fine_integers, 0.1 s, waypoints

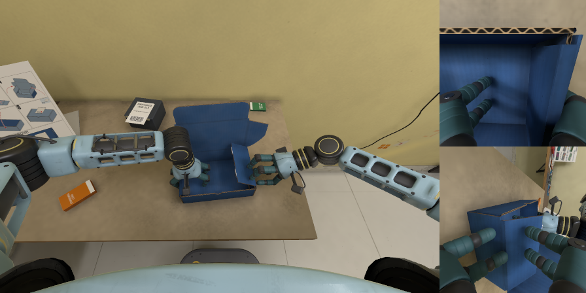R 363 -99 86, -10 87 -49, -5 48 87, 37, tips 19 -29 114, 19 24 118, -19 25 118, -19 -15 113. L 377 93 14, 0 -4 -100, -10 99 -4, 65, tips 18 42 128, 19 -39 130, -19 -40 125, -19 42 128. Base. Head 0 56. Camera 120 -1 602, 56 0 -83, 0 -100 0
36254,-9892,8618,1435,-26566,-15631,3709,1857,-2943,11417,1857,2386,11834,-1857,2468,11812,-1857,-1470,11261,37739,9324,1364,-1631,31346,-683,6490,1829,4213,12845,1857,-3897,12951,-1857,-3983,12488,-1857,4250,12845,0,0,0,-19,9761

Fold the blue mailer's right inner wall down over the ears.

36283,-8813,6495,1566,-28656,-11729,2090,1857,-2119,10807,1857,1891,10967,-1857,1875,10932,-1857,-1942,10754,37635,9317,505,-1620,31314,-282,7218,1825,4163,12895,1857,-4629,13127,-1857,-3992,12478,-1857,4165,12887,-8,42,11,-27,9760
